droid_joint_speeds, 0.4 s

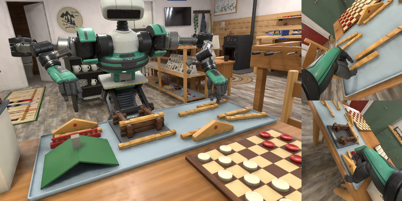R joints 89 105 -74 129 101 -52 -12, 424 -325 120, 0 0 -100, 82 57 0, 41, tips 15 8 124, 15 85 125, 6 44 74, -10 40 66, -21 39 59. L joints 96 77 -93 120 52 -56 55, 532 282 36, 1 0 -100, -100 0 -1, 12, tips 15 -27 125, 15 -67 126, 7 -43 74, -10 -40 66, -22 -39 59. Torso joints 153. Base. Camera 1216 -326 340, -88 36 -32, 40 91 -6

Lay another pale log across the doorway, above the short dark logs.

[0.00, 0.00, 0.00, 0.00, 0.00, 0.00, 0.00, 0.57, 0.000, 0.000, 0.000, 0.000, 0.000, 0.000, 0.000, 0.000, 0.000, 0.000, 0.000, 0.000, 0.000, 0.000, 0.000, -0.06, -0.02, -0.02, -0.03, -0.08, 0.05, 0.04, 0.87, 0.000, 0.000, 0.000, 0.000, 0.000, 0.000, 0.000, 0.000, 0.000, 0.000, 0.000, 0.000, 0.000, 0.000, 0.000, 0.000, 0.000, 0.000, 0.000]
